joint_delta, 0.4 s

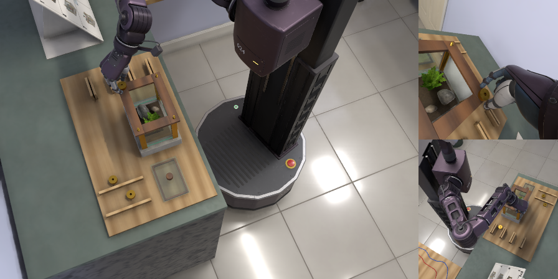R joints 120 56 -109 128 72 -70 71, 459 -148 1038, 0 0 -100, 99 10 0, 10, tips -1 22 105, 26 53 106, 6 37 58, -8 34 53, -18 34 48. Torso joints 633. Base. Camera 697 476 2066, -28 -31 -91, -77 64 2

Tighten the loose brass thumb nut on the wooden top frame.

R500500500500500500500490t510511500i495487497m500500500r500500500l500500500 B500500500
